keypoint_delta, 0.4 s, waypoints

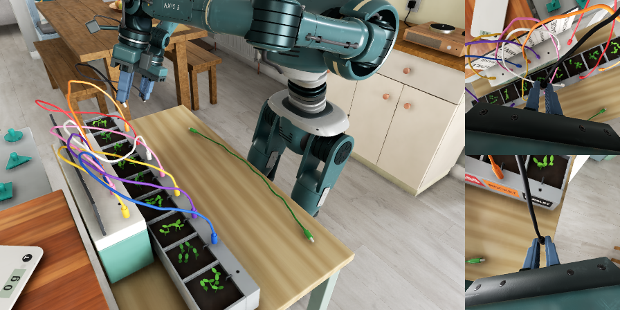R -321 557 1085, -33 92 -20, -86 -21 46, 12. L -255 356 694, -32 93 -17, 2 19 98, 12. Base. Camera 673, 0 61 79, 100 0 0

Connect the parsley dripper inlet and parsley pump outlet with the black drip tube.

R474508468467470456492481453 L451592489442470494451479517 B500500500
